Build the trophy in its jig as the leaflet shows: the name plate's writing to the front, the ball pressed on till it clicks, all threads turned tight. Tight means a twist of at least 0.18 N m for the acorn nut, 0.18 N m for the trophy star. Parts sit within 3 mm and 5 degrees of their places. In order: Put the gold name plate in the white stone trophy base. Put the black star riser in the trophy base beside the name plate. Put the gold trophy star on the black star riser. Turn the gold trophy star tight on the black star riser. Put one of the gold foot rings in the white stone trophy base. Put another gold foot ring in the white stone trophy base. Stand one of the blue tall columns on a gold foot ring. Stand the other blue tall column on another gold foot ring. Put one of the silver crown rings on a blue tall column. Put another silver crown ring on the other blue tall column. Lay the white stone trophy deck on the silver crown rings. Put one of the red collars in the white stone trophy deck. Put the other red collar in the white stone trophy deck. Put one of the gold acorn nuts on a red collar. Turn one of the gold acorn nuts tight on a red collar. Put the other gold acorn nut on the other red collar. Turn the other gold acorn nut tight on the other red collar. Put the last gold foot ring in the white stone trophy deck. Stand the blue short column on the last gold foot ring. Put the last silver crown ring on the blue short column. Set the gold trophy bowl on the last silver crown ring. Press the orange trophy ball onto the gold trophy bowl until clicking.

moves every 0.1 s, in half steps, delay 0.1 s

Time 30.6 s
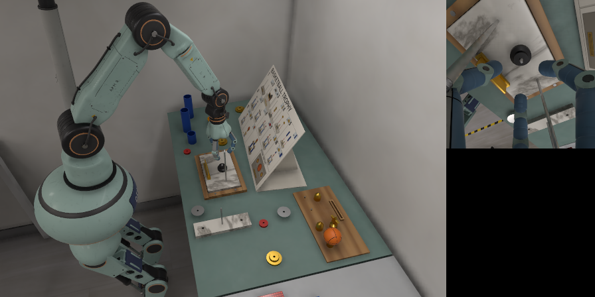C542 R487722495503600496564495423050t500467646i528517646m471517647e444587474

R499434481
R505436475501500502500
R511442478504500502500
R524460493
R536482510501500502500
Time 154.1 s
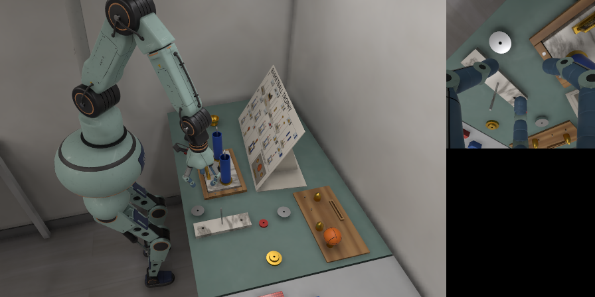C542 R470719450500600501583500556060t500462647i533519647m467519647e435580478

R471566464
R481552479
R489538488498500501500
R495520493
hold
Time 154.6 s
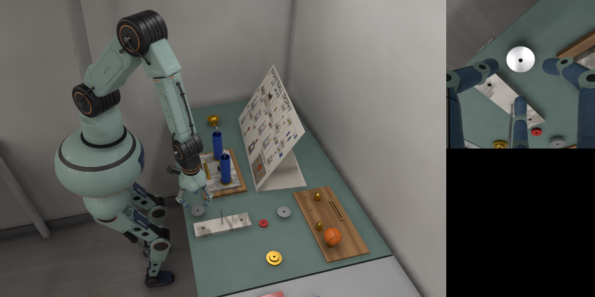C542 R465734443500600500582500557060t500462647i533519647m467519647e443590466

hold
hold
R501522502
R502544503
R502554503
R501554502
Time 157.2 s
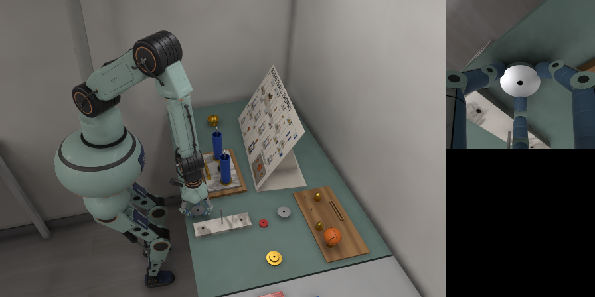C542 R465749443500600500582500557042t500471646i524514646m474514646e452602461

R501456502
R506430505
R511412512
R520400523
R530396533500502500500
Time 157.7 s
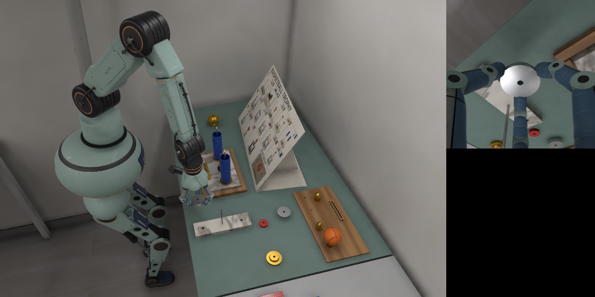C542 R467732445500600500582500557042t500471646i524514646m474514646e444591467

R539398543
R547404551501502502500
R554410558501504502500
R559416562
R560428563
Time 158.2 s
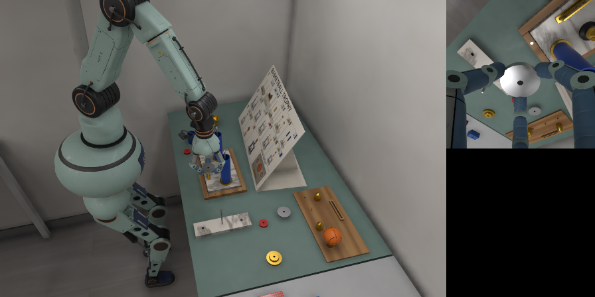C542 R479705458500600499584500555042t500471646i524514646m474514646e431576483

R559442562
R553460556502502499500
R543476546
R533494533
R522510521
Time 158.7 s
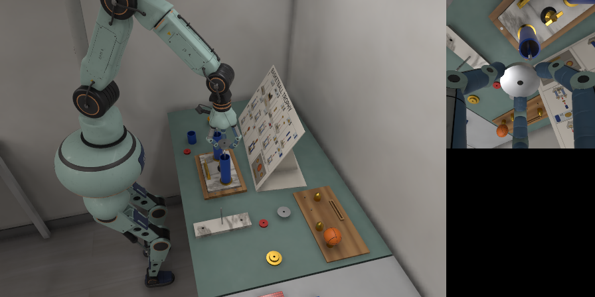C542 R493693473500600499584500554042t500471646i524514646m474514646e429574491

R511512512
hold
hold
hold
Ri488491495m514493495
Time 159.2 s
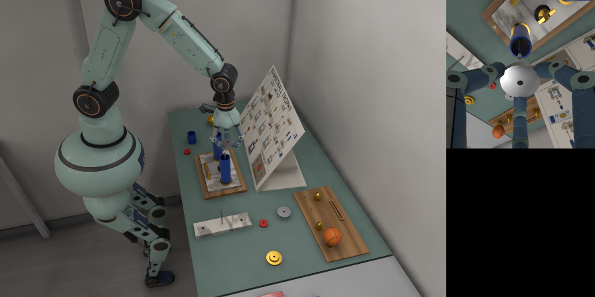C542 R495695475500600500584500554042t500471646i524514646m474514646e431575492

R498502501
R494506502
R492508503501500502500
R492506503
R492506503
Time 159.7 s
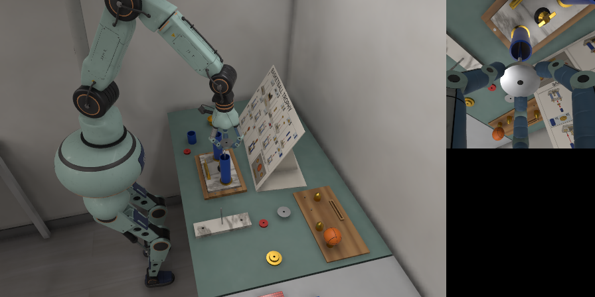C542 R494696476500600500584500554042t500471646i525513646m475515646e431575492

R492506503
R492508503
R495508503t500511496i487493495m512492496
R497508502
R498510501
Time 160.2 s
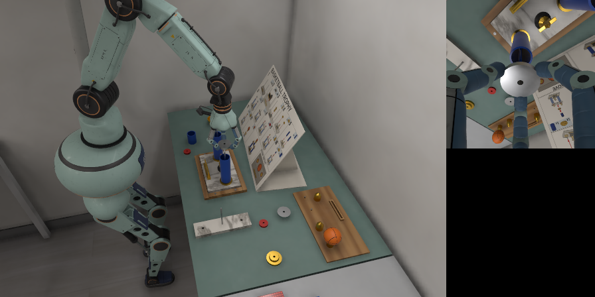C542 R492698476500600500584500554042t500471646i525514646m475515646e431575492

R498510501
R498510501
R500510500m514493494
R500508500
R500508500
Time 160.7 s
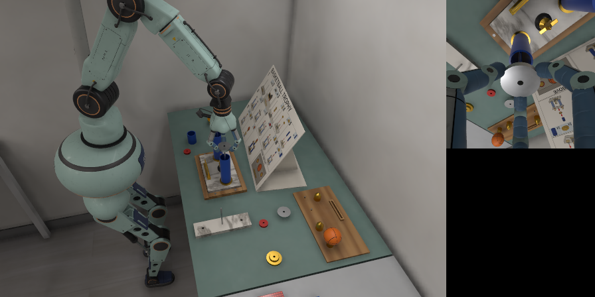C542 R492701477499600500584500554042t500471646i524514646m475515646e433576492

R500508500
R500508500
R500508500
R500506500
Rm513492495
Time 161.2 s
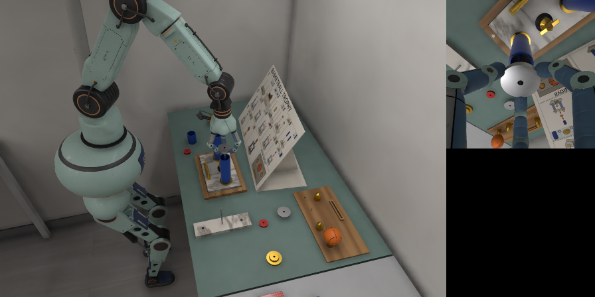C542 R491703477500600500584500554041t500471646i525514646m475515646e434577491

hold
hold
R500516500
R500532500
R500540500
R500538500
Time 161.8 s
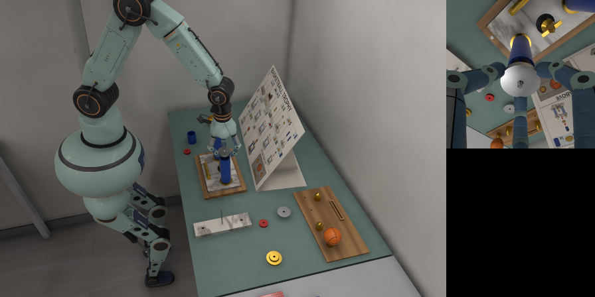C542 R491707477499600500584500554041t500471646i524514646m475514646e437578491

R500528500
R500518500
hold
hold
Rt500508497i490494496m510494496
Rt500503499i497498499m503498499
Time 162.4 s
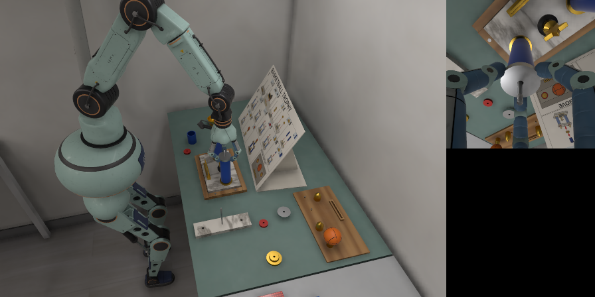C542 R491713477500600500584500554043t500471646i525514646m474515646e441581490

Rt500499500i501501500m499501500
Rt500497500i503502500m497502500
Rt500495500i504502500m496502500
R500500500t500494500i506503500m495503500
Ri504502500m497502500
R500496500t500496500i504502500m497502500
R500480500m498501500
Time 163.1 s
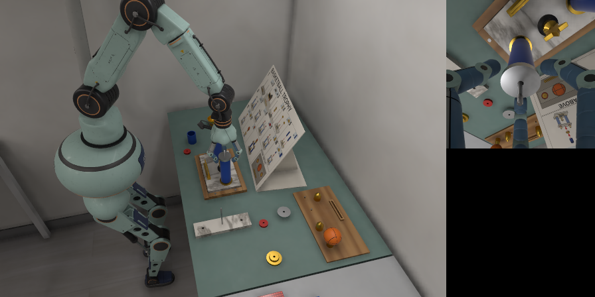C542 R491713477500600500584500554056t500464646i531518647m469518646e441581490

R500462500
R503444498i501501500
R511434498
R519442496
R527460494
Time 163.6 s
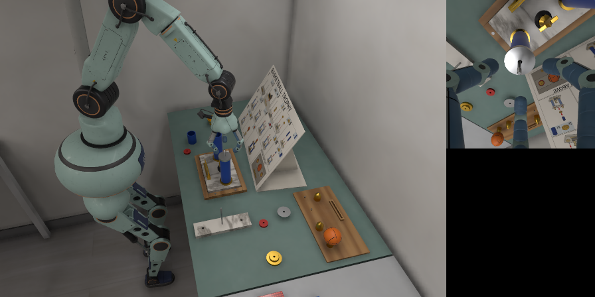C542 R493699476500600500584500554060t500462646i533519647m467519646e434576491

R538482491
R542502491
R528506495
hold
R500500500
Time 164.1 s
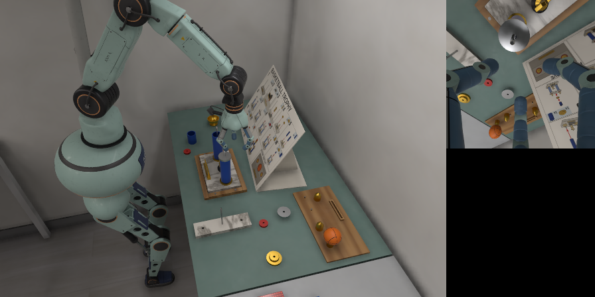C542 R501696474499600500584501554060t500462646i533519647m467519646e437578491

hold
B501500500
B510500500
B524501501
B537502502
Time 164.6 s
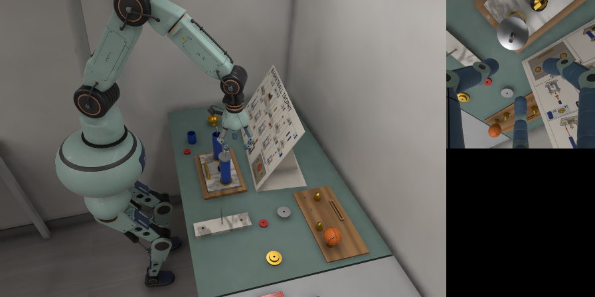C542 R503696475500600500584500554060t500462646i533519647m467519646e438579491

B540503502
B533502502
B518501501
hold
hold
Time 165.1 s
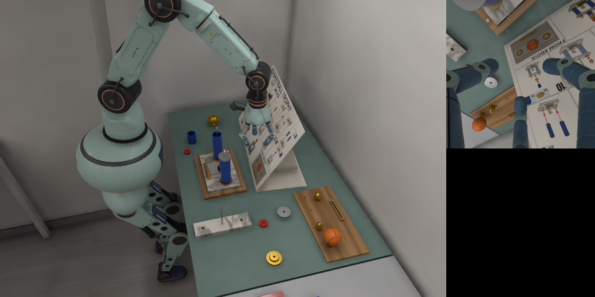C542 R520697481499600500584501555060t500462646i533519647m467519646e455578496

hold
hold
hold
hold
hold
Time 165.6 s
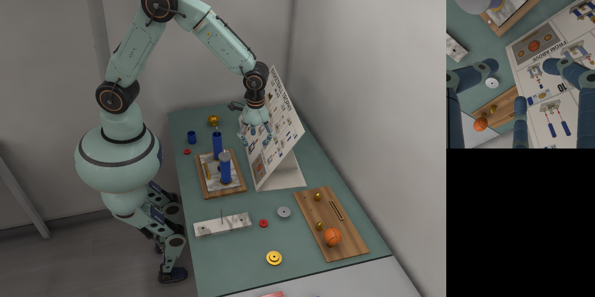C542 R519697480500600500584500555060t500462646i533519647m467519646e454578496

R500486500
R500470500
R500450500
R500430500
R506406501
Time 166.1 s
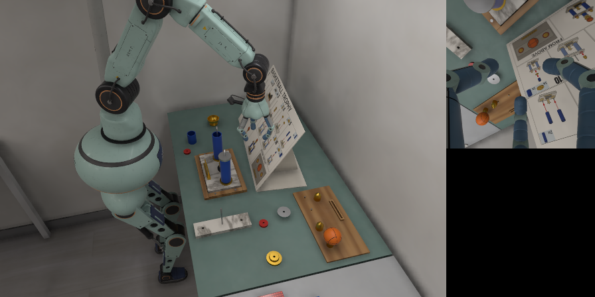C542 R519688480500600500584500555060t500462646i533519647m467519646e451576496

R512388504
R525382512
R536382521
R533386531
R521382539
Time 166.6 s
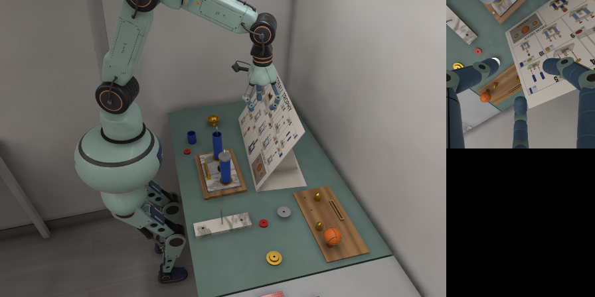C542 R525657484500600500584500555060t500462646i533519647m467519646e443572499

R502386545
R487390552
R470396562
R452408569
R437422574
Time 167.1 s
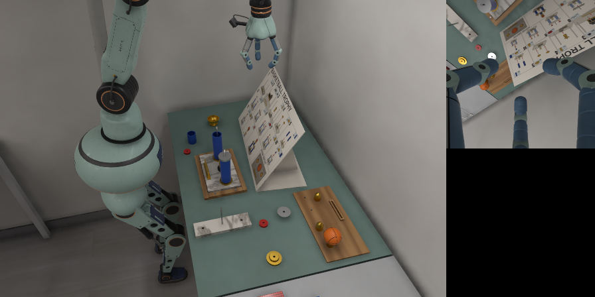C542 R522627498500600500584500555060t500462646i533519647m467519646e437569503

R429434580
R422450585
R421462590
R422478595
R424492598
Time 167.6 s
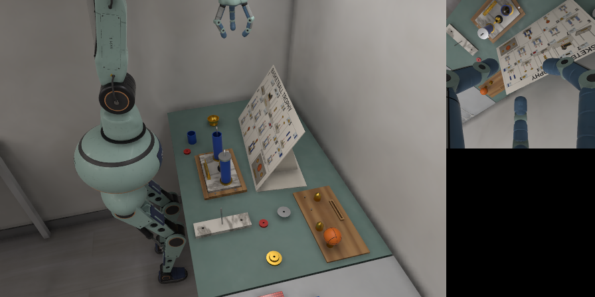C542 R501612521500600499584500555060t500462646i533519647m467519646e419564506

R432510602
R441526608
R456540610
R468554613
R485566609
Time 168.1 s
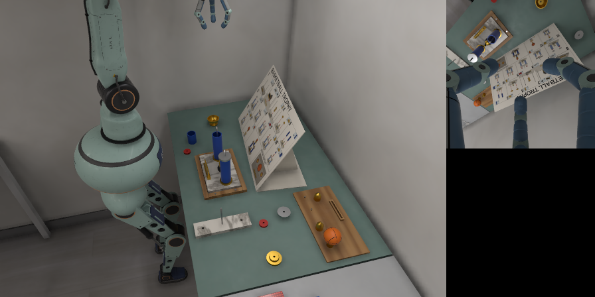C542 R486618550500600499584500555060t500462646i533519647m467519646e412563504

R497578606
R513582597
R523588594
R533592587
R539596582
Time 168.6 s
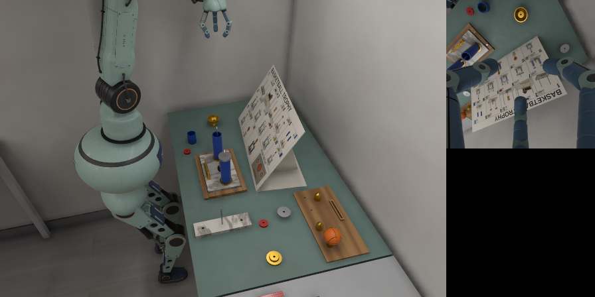C542 R488639576499600499584501555060t500462646i533519647m467519646e424566516

R545598576
R550600570
R553600563
R555602559
R557604555
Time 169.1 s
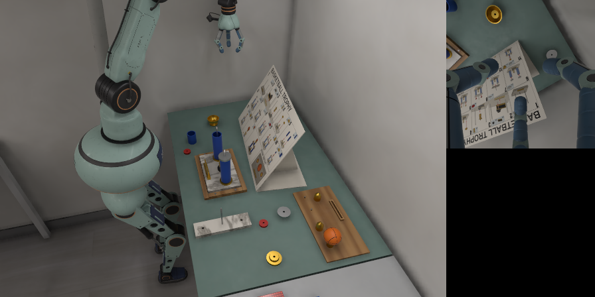C542 R501665595499600499584502555060t500462646i533519647m467519646e441578535

R558604550
R559608544
R561612540
R561612536
R559612530
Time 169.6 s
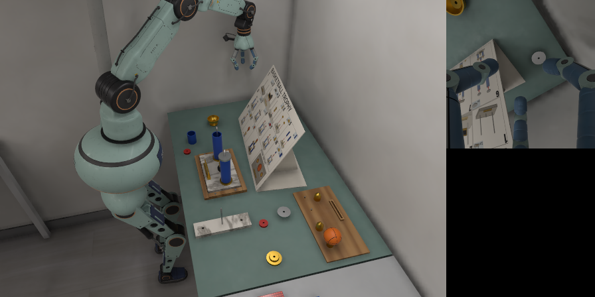C542 R518693608499600499584502555060t500462646i533519647m467519646e458599551

R559614523
R558616514
R551604507
R543592502501498497500
R534572496
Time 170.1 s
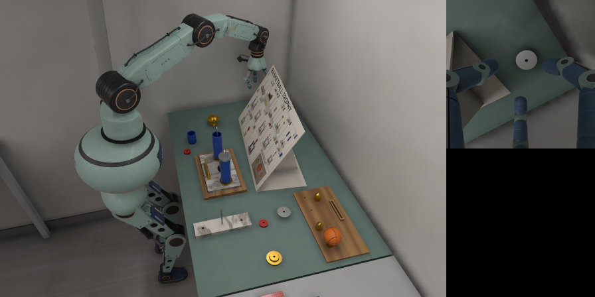C542 R533722612499600499584501555060t500462646i533519647m467519646e470627559

R524556493
R517540496502500499500
R512530497
R508516497
R502506499
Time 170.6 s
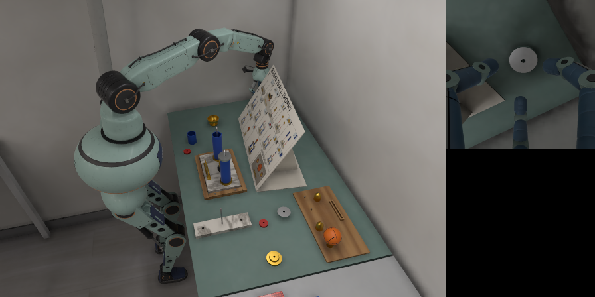C542 R538734611499600499583501555060t500462646i533519647m467519646e474642560

R500500500
hold
R500504500t500497500i503502500m497502500
R498522501
R498542501
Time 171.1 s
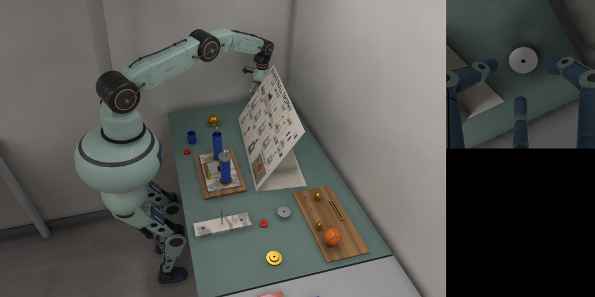C542 R538735611500600500583500555062t500461646i534520647m466519646e474643560

R499554503
R501554502
R500544500502500499500
R500532500
R500516500
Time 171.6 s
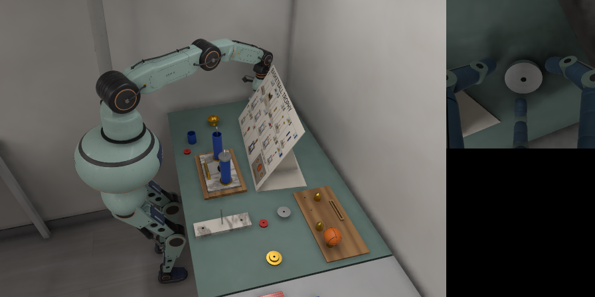C542 R538748611500600500583500555066t500459646i536521647m465521646e475653561

hold
hold
Rt500504500i496497500m504498500
hold
Rt500504500i496497500m504498500
Rt500504500i496498500m504498500
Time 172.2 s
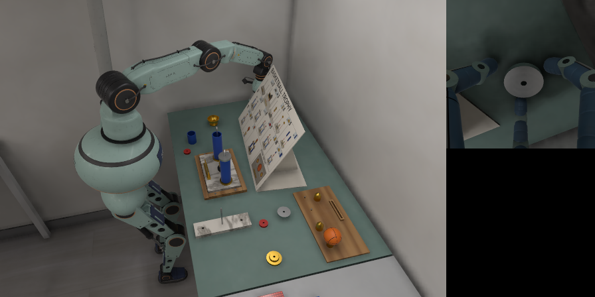C542 R538749611500600500583500555061t500462646i533519647m467519646e475654561

Rt500504500i496498500m504498500
Rt500504500i496498500m504497500
Rt500504500i496498500m504497500
Rt500504500i496498500m504497500
Rt500504500i499499500m501500500
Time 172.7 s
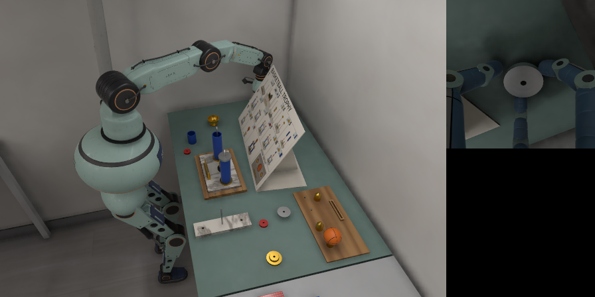C542 R538749611500600500583500555049t500468646i528516647m472516646e475654561

Rt500504500i500501500m500501500
Rt500504501i500501500
Rt500504501
Rt500505500
Rt500503498i494496498m506496498
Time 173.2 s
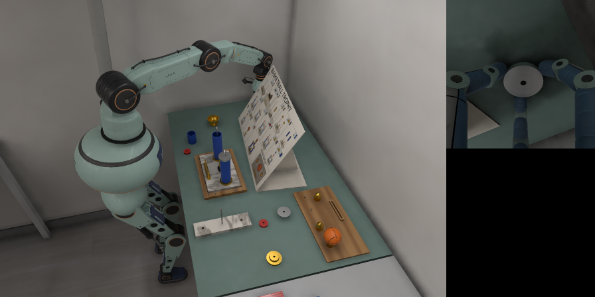C542 R538749611500600500583500555046t500473647i528517647m472516647e475654561

Rt500506497i488492496m511493496
Rt500509496i484490494m516490494
Rt500510496m515492495
Ri486493495
Rm514494495
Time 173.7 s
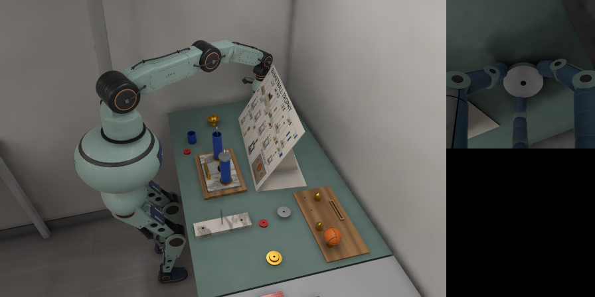C542 R538749611500600500583500555042t500475646i527515646m473514646e475654561

hold
Ri485493494
R500498500
R500484500
R500466500
R500440500
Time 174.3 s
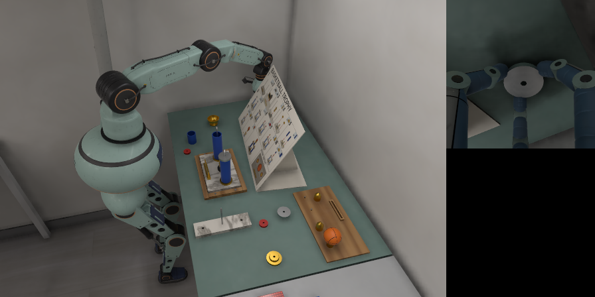C542 R538748611500600500583500555042t500475646i527515646m473515646e475653560

R500420500
R499400498
R496386498
R482388495498498501500
R462398490
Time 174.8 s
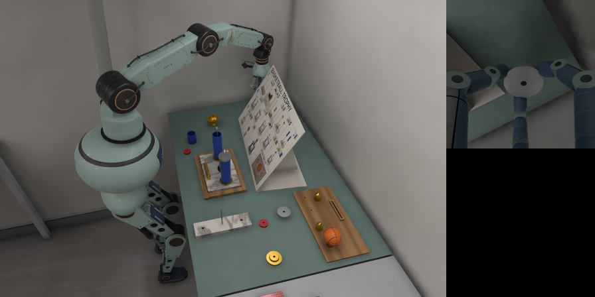C542 R538724611500600501583499555042t500475646i527515646m473515646e473634559

R435410483500496500500
R415422478500494500500
R400438471498494501500
R391450465499492503500
R393462460499492503500i485494495m515495495
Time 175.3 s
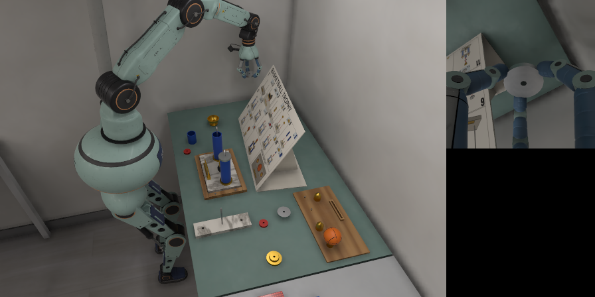C542 R519701606501600501581499559042t500475646i527515646m473515646e460602552

R394468454498492501500
R397474445498492501500
R401480437498492504500
R411484423498490504500
R420488412499490503500
